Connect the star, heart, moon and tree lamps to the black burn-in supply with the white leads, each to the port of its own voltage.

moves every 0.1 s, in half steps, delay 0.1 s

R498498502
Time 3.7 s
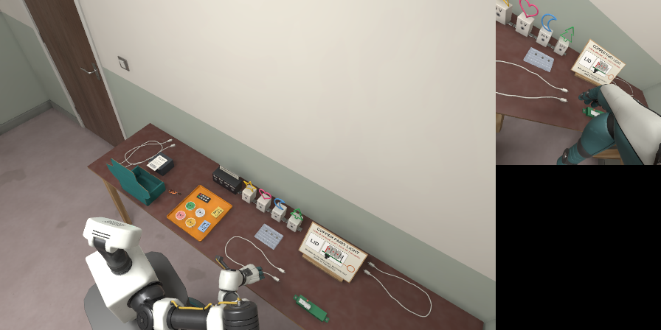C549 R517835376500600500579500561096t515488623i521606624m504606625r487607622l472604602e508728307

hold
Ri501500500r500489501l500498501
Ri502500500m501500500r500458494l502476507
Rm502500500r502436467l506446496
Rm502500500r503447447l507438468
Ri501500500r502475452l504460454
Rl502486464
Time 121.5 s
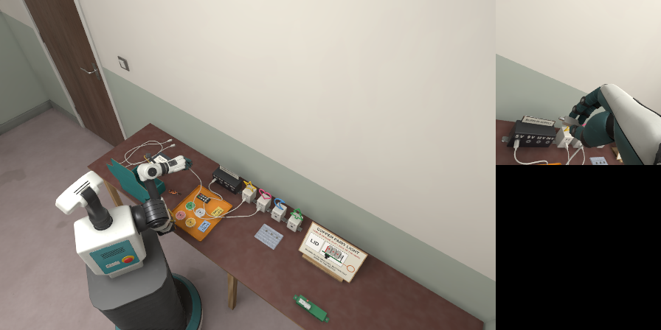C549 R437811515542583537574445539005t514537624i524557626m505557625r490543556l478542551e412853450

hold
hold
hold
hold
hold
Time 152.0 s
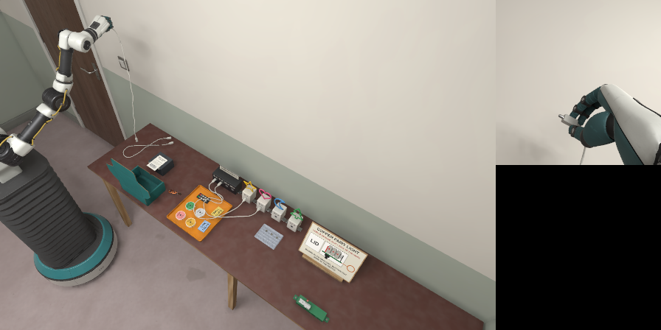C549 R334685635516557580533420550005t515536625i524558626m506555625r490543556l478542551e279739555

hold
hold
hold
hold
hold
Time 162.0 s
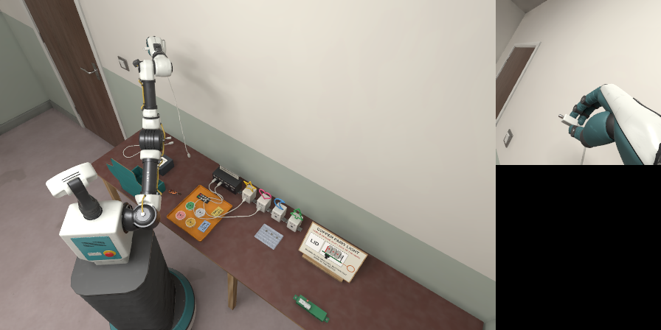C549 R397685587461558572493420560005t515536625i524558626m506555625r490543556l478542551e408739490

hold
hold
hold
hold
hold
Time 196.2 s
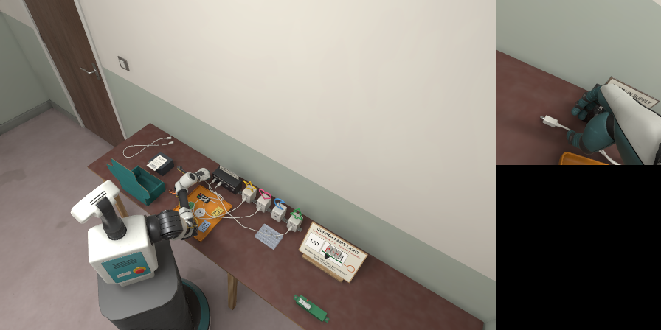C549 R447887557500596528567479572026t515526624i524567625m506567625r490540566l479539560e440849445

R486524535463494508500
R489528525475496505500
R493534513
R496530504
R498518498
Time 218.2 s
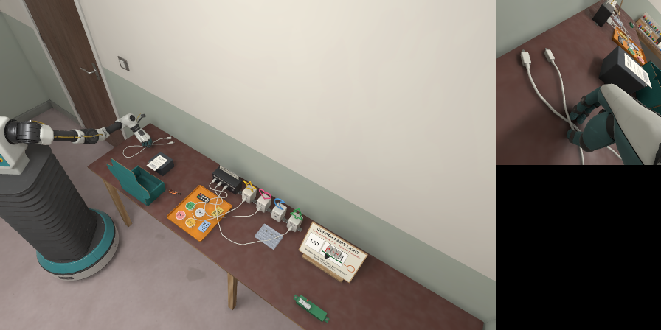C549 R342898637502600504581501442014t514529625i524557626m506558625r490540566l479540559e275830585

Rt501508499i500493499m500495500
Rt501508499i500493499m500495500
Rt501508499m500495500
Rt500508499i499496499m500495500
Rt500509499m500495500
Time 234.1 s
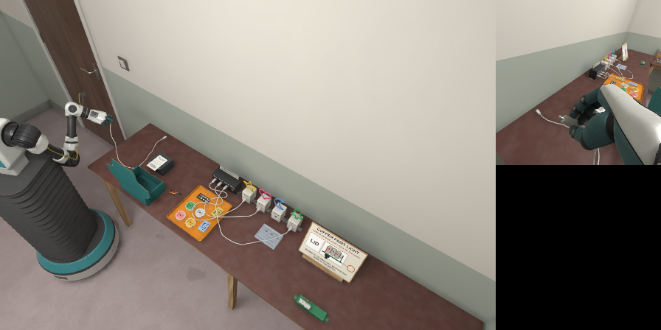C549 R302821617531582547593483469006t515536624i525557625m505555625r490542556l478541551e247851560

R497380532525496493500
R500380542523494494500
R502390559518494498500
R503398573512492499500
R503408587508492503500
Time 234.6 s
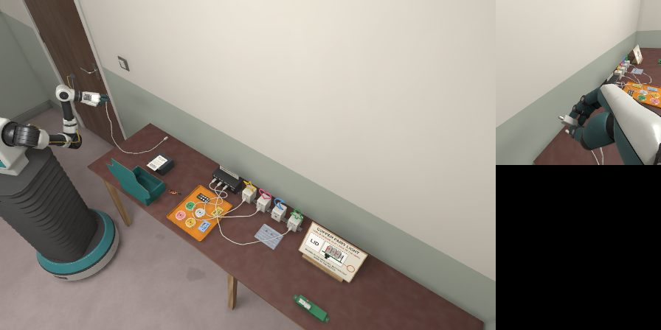C549 R302788628532568566594485469006t515536624i525557625m505555625r490542556l478541551e249835584

R502414597503490506500
R499422602501488512500
R499426604499488514500
R499428604496490518500
R498432600494490521500
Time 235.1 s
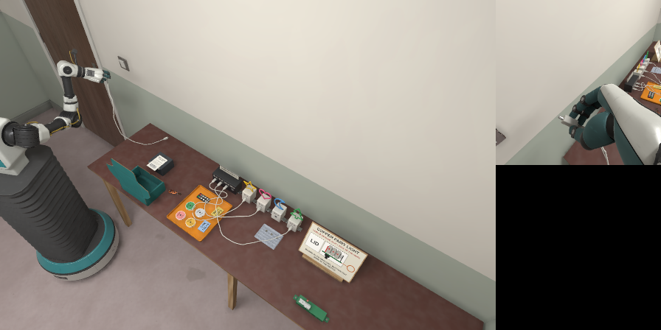C549 R303766655520569570597494478006t515536624i525557625m505555625r490542556l478541551e252808602

R497436590493490525500
R496442578495490528500
R494448562495492528500
R492452554497492528500
R490460539499494526500
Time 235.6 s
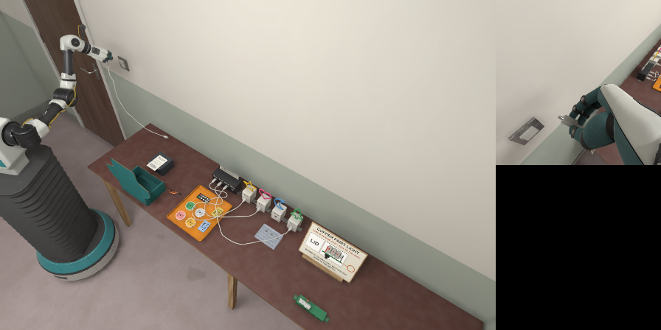C549 R301750679497576565598516486006t515536624i525557625m505555625r490542556l478541551e255774608

R487468527499496526500
R488478515500498518500
hold
hold
hold
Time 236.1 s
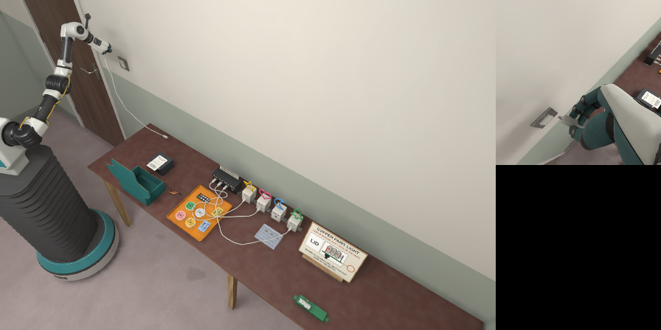C549 R298743686481575564594533489006t515536624i525557625m505555625r490542556l478541551e256754605

hold
hold
hold
hold
hold
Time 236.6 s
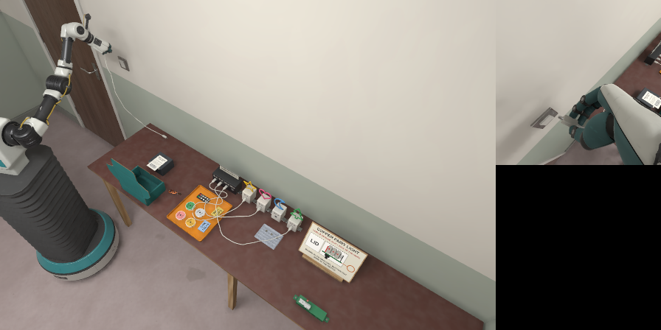C549 R299743686481574564594533489006t515536624i525557625m505555625r490542556l478541551e256754605

hold
hold
hold
R496496496
hold
B499498501
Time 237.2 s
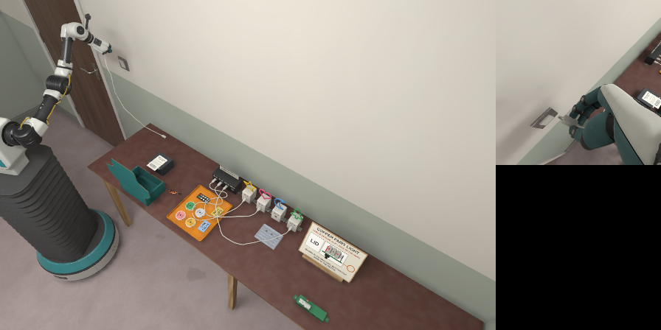C549 R299743686481574564594533489006t515536624i525557625m505555625r490542556l478541551e256754605

B496493502
B493488503
B490484504
B488480505
B485475506
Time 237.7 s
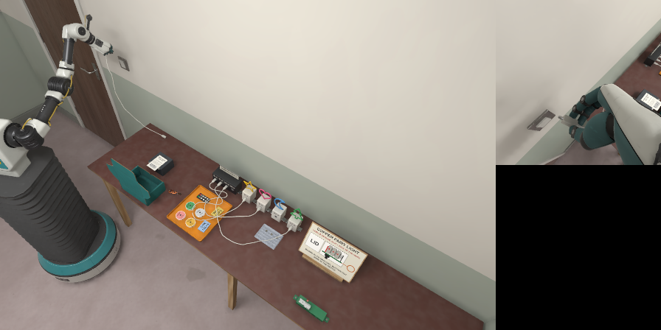C549 R302743683481574564594533490006t515536624i525557625m505555625r490542556l478541551e260754602

B483472507
B482469508
B481466508
B479463509
B477462510
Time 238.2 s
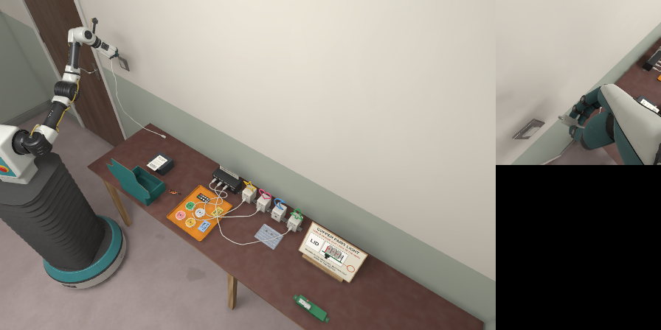C549 R313743674479574563594533493006t515536624i525557625m505555625r490542556l478541551e272754592

B476461510
B476459510
R494496495 B477459511
B476460511
B477461510
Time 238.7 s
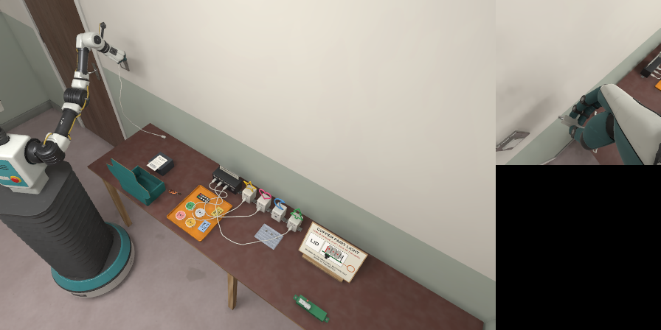C549 R327743662476574563594533497006t515536624i525557625m505555625r490542556l478541551e289754579

B478462509
B479463509
B480466509
B481469508
B483473507
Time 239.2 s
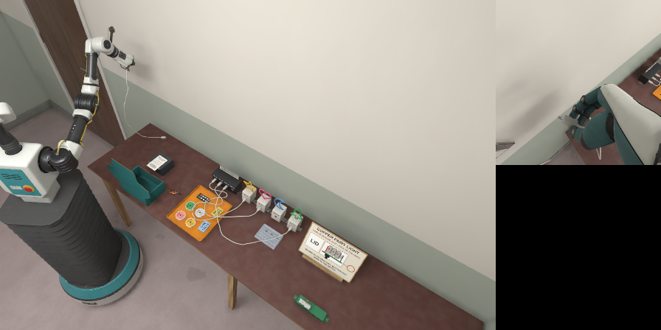C549 R341743652474574562594533500006t515536624i525557625m505555625r490542556l478541551e306754568

B486477506
B489480505
B491484504
B494490503
B497494502
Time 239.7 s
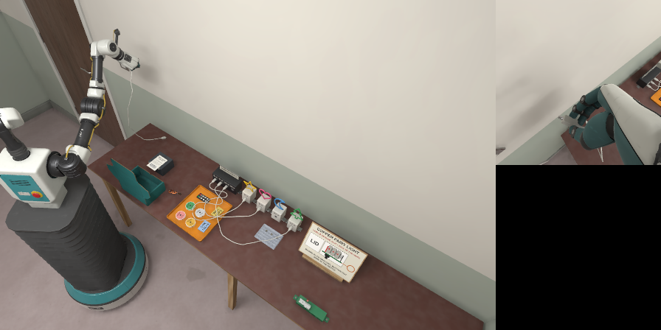C549 R348743647473574561594533502006t515536624i525557625m505555625r490542556l478541551e316754561

B499497500
B497497501
B494494502
B491488503
B487484504
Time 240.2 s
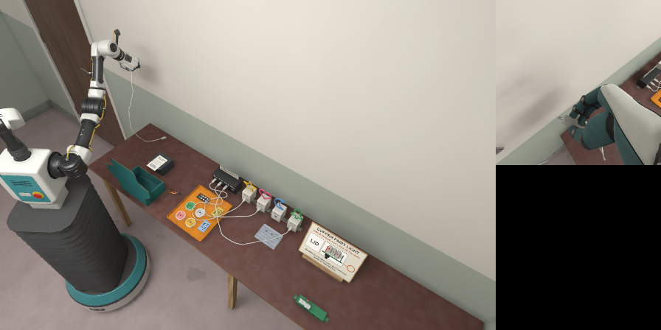C549 R349743646472575561594533503006t515536624i525557625m505555625r490542556l478541551e318754559

B484480506
B481476507
B479472508
B477470508
B475468509
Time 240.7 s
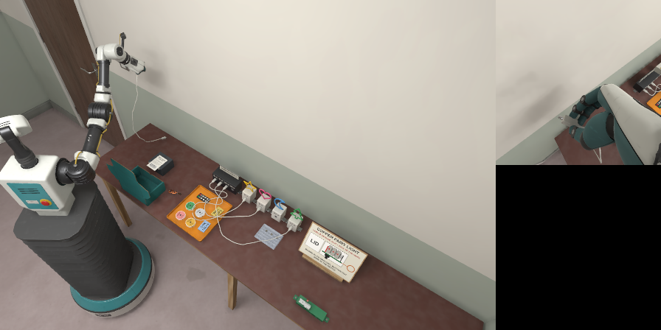C549 R359743637471574560594533505006t515536624i525557625m505555625r490542556l478541551e329755551

B473466509
B472465510
B471463510
B471463510
B471462510
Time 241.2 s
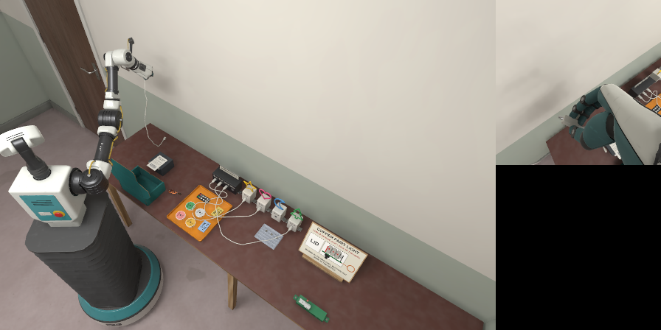C549 R372743625469574559594533509006t515536624i525557625m505555625r490542556l478541551e345754539

B471463511
B472464510
B473466509
B475467509
B477470509
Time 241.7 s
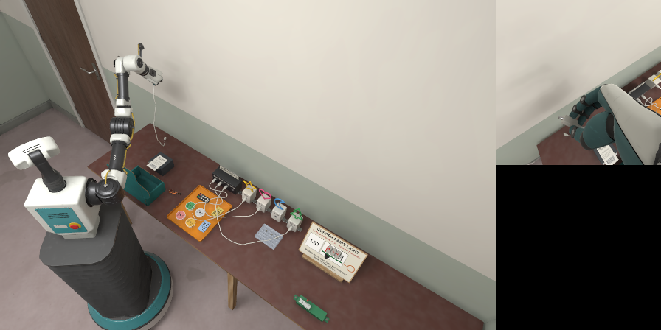C549 R386743613466574558594533512006t515536624i525557625m505555625r490542556l478541551e362754526

B479474508
B481477507
B484480505
B488484504
B491488503
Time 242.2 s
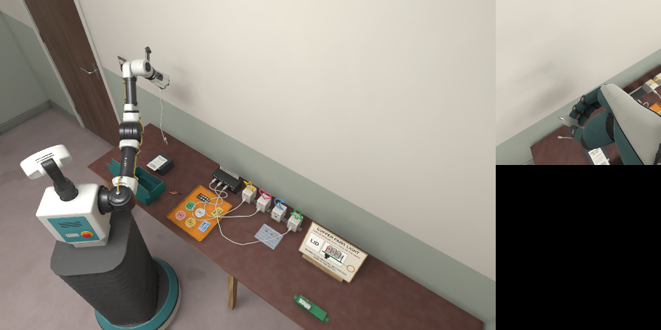C549 R395743605465574557593533515006t515536624i525557625m505555625r490542556l478541551e374754517

B494492502
B497496501
B498498501
B495496502
B490491503
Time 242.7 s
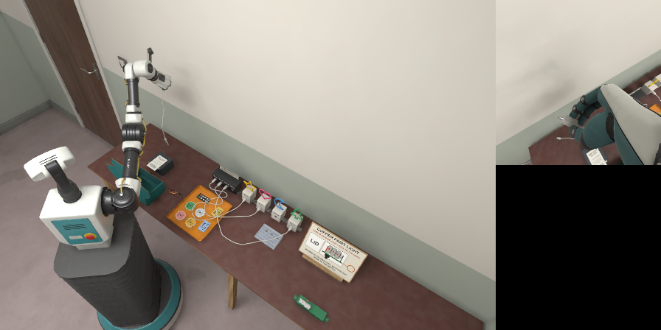C549 R397743604465574557593533515006t515536624i525557625m505555625r490542556l478541551e378754515

B486487504
B483483505
B479480506
B476477507
B473474508
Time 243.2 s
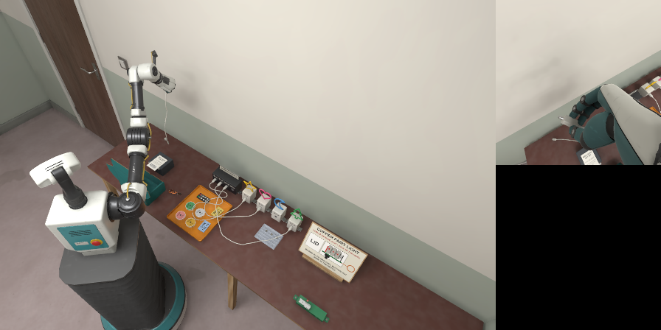C549 R405743597463574556593533517006t515536624i525557625m505555625r490542556l478541551e386755509

B470472509
B468470510
B466468510
B466467510
B465466511
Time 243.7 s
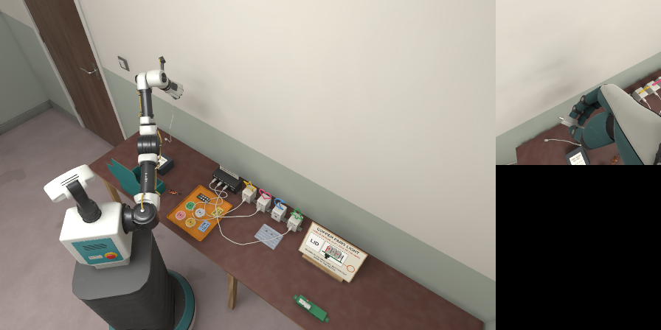C549 R416743584461574555592533520006t515536624i525557625m505555625r490542556l478541551e401755495

B465466511
B466467510
B467468510
B467469510
B469471509
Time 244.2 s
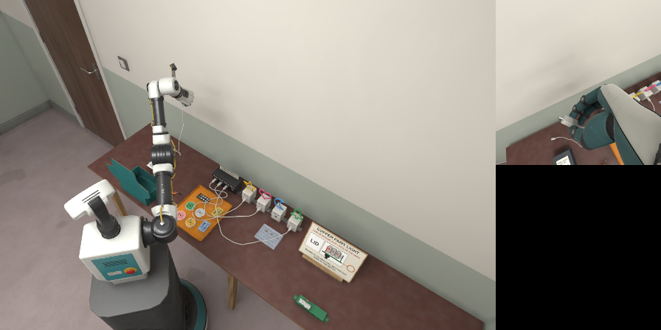C549 R431743571459574553591533524006t515536624i525557625m505555625r490542556l478541551e418754481

B472473508
B475476508
B478479507
B481482506
B485485505
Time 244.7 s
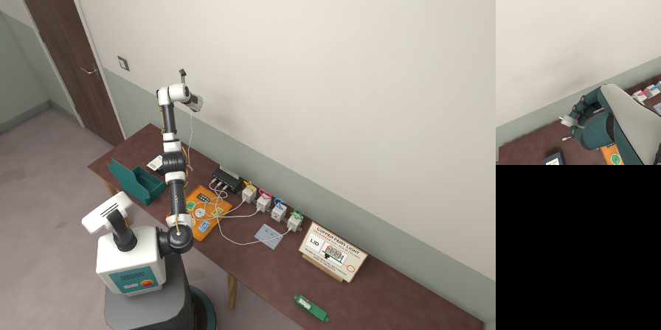C549 R442743561458574552591533527006t515536624i525557625m505555625r490542556l478541551e432754471

B489489503
B493493502
hold
hold
hold
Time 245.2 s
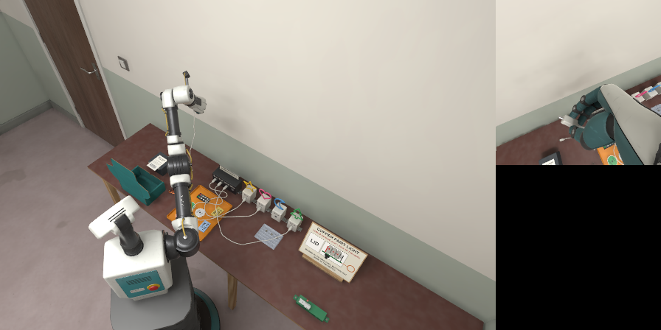C549 R445743558457574551590533528006t515536624i525557625m505555625r490542556l478541551e438754467

hold
hold
hold
hold
hold
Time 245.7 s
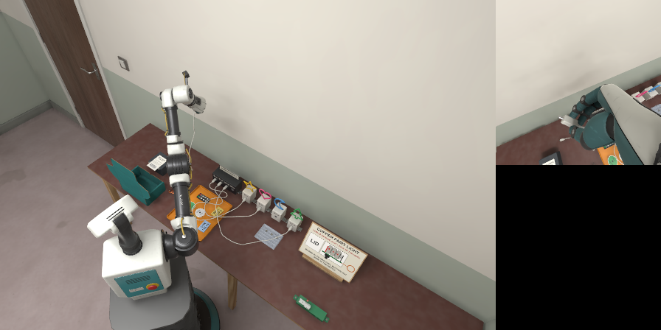C549 R445743558457574551590533528006t515536624i525557625m505555625r490542556l478541551e438754467

hold
hold
hold
hold
hold
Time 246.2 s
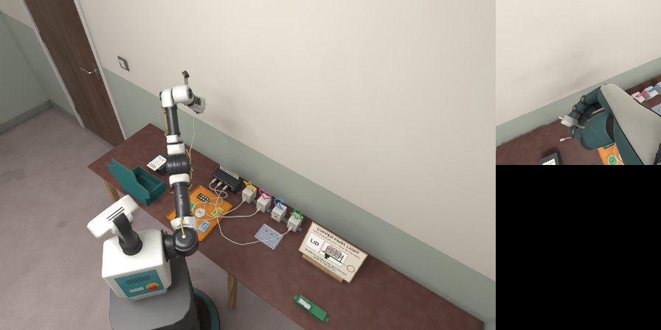C549 R445743558457574551590533528006t515536624i525557625m505555625r490542556l478541551e438754467

hold
hold
R507512491505504492500
R518528486507508487500
R523546476510510483500
